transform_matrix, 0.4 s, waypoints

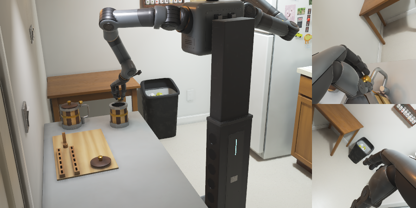R 374 -478 1343, 0 0 -100, 100 0 0, 96, tips 17 -13 122, 29 106 123, 6 107 125, -18 107 121. L 461 352 966, 0 1 -100, -93 -37 -1, 17, tips 18 -29 124, 25 -62 126, 6 -64 125, -14 -42 57. Base. Camera -1296 1072 1603, 82 -45 -34, -49 -87 -3
right matrix: 0.000 1.000 0.000 0.374 1.000 0.000 0.001 -0.478 0.001 0.000 -1.000 1.343; gripper: 0.096; thumb: 0.017 -0.013 0.122; index: 0.029 0.106 0.123; middle: 0.006 0.107 0.125; ring: -0.018 0.107 0.121
left matrix: 0.367 -0.930 0.003 0.461 -0.930 -0.367 0.010 0.352 -0.008 -0.007 -1.000 0.966; gripper: 0.017; thumb: 0.018 -0.029 0.124; index: 0.025 -0.062 0.126; middle: 0.006 -0.064 0.125; ring: -0.014 -0.042 0.057
base: 0.000 0.000 0.000

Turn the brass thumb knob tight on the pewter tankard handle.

right matrix: 0.000 1.000 0.000 0.374 1.000 0.000 0.000 -0.477 0.000 0.000 -1.000 1.343
left matrix: 0.317 -0.949 0.006 0.461 -0.949 -0.317 0.000 0.353 0.002 -0.006 -1.000 0.966; gripper: 0.025; thumb: 0.018 -0.024 0.124; index: 0.025 -0.068 0.125; middle: 0.006 -0.069 0.125; ring: -0.013 -0.042 0.057
